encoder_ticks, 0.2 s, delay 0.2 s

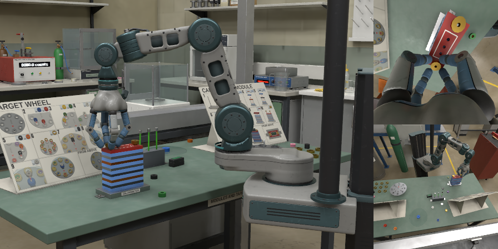R joints -6 -9 11 97 0 71 -115, 584 110 1024, 0 0 -100, -64 77 0, 31, tips 0 -25 157, 25 0 157, 0 25 157, -25 0 157. Torso joints 581. Base. Camera -112 1550 1342, 30 -94 -16, -95 -30 1
1980,1949,2178,3154,2053,2859,734,31,0,-25,157,25,0,157,0,25,157,-25,0,157,581,0,0,2048

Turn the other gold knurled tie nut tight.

1979,1950,2179,3156,2053,2857,741,25,0,-21,157,21,0,157,0,20,157,-20,0,157,581,0,0,2048
